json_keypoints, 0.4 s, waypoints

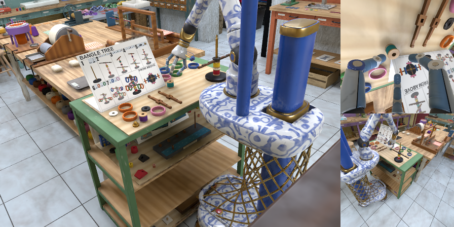R 507 24 953, 17 42 -89, 36 82 45, 58, tips 0 -37 146, 32 19 146, -32 19 147. Base. Camera -629 960 1560, 67 -53 -51, -65 -76 -7
{"arm": {"points": [486.2, -25.8, 1060.2, 492.9, -7.4, 935.5, 520.7, 56.1, 970.7], "thumb": [0.0, -36.8, 146.4], "index": [32.3, 18.5, 146.5], "middle": [-31.5, 18.6, 146.5]}, "base": [0.0, 0.0, 0.000]}

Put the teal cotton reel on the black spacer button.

{"arm": {"points": [483.4, -25.6, 998.4, 492.4, -7.4, 873.8, 522.8, 55.0, 909.7], "thumb": [0.0, -37.2, 146.4], "index": [32.0, 19.1, 146.2], "middle": [-32.0, 18.4, 146.7]}, "base": [0.0, 0.1, 0.000]}
